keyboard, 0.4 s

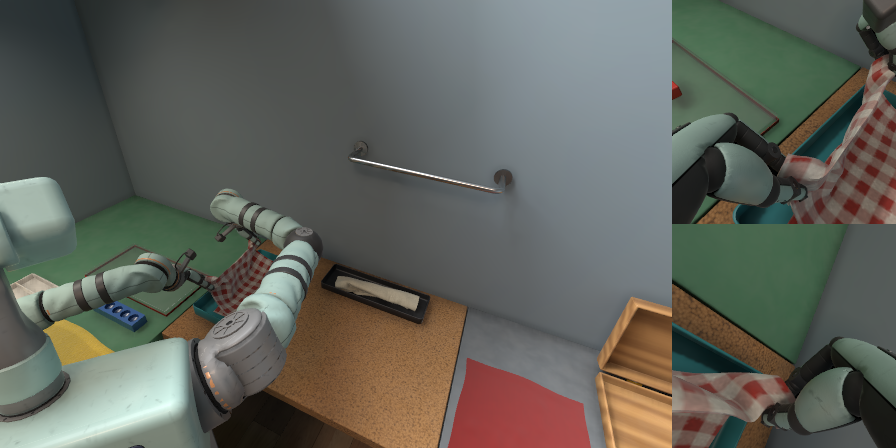R -230 664 891, 58 82 3, -48 31 82, 0, tips 11 33 105, 17 40 105, 4 40 106. L -323 675 702, 68 71 20, 56 -31 -77, 0, tips 13 -33 106, 20 -40 105, 4 -40 106. Base. Camera 1559, 2 55 84, 100 -4 0

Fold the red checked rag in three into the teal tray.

R> a14 f28 w7 k5 q1 l1 L> a13 f22 w6 k2 l4
